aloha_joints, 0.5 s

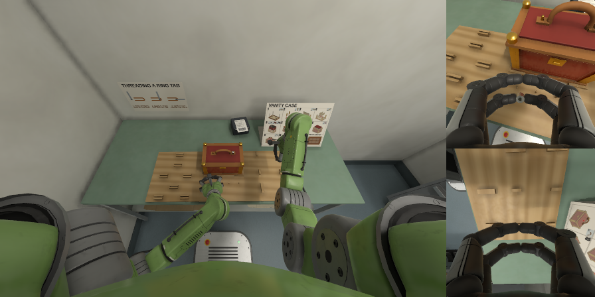R joints 13 6 32 75 117 151 104, 515 -299 188, 0 0 -100, 100 1 0, 0, tips 19 -9 129, 18 5 129, -18 7 128, -18 -7 129. L joints -50 -28 14 107 110 88 -48, 405 69 121, 72 18 -67, 23 -97 -1, 0, tips 18 9 130, 18 -4 130, -18 -13 130, -18 13 130. Torso joints 839. Base. Head 0 56. Camera 103 0 874, 56 0 -83, 0 -100 0
[-0.879, -0.481, 0.251, 1.871, 1.919, 1.543, -0.830, 0.00, 0.018, 0.009, 0.130, 0.018, -0.004, 0.130, -0.018, -0.013, 0.130, -0.018, 0.013, 0.130, 0.227, 0.109, 0.567, 1.310, 2.050, 2.630, 1.818, 0.00, 0.019, -0.009, 0.129, 0.018, 0.005, 0.129, -0.018, 0.007, 0.128, -0.018, -0.007, 0.129, 0.839, 0.000, 0.000, 0.000, 0.001, 0.978]

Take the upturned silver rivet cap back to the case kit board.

[-1.219, -0.307, 0.015, 1.448, 1.309, 1.641, -0.112, 0.00, 0.018, 0.008, 0.129, 0.018, -0.002, 0.129, -0.018, -0.010, 0.128, -0.018, 0.011, 0.129, 0.227, 0.109, 0.567, 1.311, 2.050, 2.630, 1.818, 0.00, 0.019, 0.002, 0.122, 0.018, -0.010, 0.118, -0.018, -0.008, 0.118, -0.018, 0.008, 0.118, 0.839, 0.000, 0.000, 0.000, 0.003, 0.978]
